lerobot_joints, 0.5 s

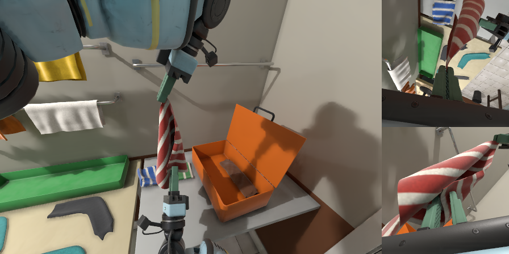R joints 51 4 -66 97 -96 -67 16, 509 25 1013, 83 -3 56, -55 -27 79, 17. L joints 159 -11 -114 45 115 -115 -34, 536 42 1259, 15 47 -87, -95 -17 -25, 2. Torso joints 415. Base. Head -5 29. Camera 200 -7 1349, 87 -7 -48, -8 -100 0
{"right_j1.pos": 51.4, "right_j2.pos": 4.3, "right_j3.pos": -65.6, "right_j4.pos": 97.3, "right_j5.pos": -96.2, "right_j6.pos": -67.1, "right_j7.pos": 16.1, "right_grip.pos": 16, "left_j1.pos": 159.3, "left_j2.pos": -10.6, "left_j3.pos": -114.3, "left_j4.pos": 45.0, "left_j5.pos": 114.8, "left_j6.pos": -115.3, "left_j7.pos": -34.0, "left_grip.pos": 2, "t1.pos": 414.8, "forward.pos": 0.0, "left.pos": 0.0, "turn_left.pos": 0.0, "pan.pos": -4.5, "tilt.pos": 28.7}

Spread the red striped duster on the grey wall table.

{"right_j1.pos": 51.6, "right_j2.pos": 3.5, "right_j3.pos": -65.9, "right_j4.pos": 96.7, "right_j5.pos": -96.9, "right_j6.pos": -67.4, "right_j7.pos": 16.1, "right_grip.pos": 13, "left_j1.pos": 159.3, "left_j2.pos": -10.6, "left_j3.pos": -114.3, "left_j4.pos": 44.9, "left_j5.pos": 114.8, "left_j6.pos": -115.3, "left_j7.pos": -34.0, "left_grip.pos": 5, "t1.pos": 414.8, "forward.pos": 0.0, "left.pos": 0.0, "turn_left.pos": 0.0, "pan.pos": -4.5, "tilt.pos": 28.8}
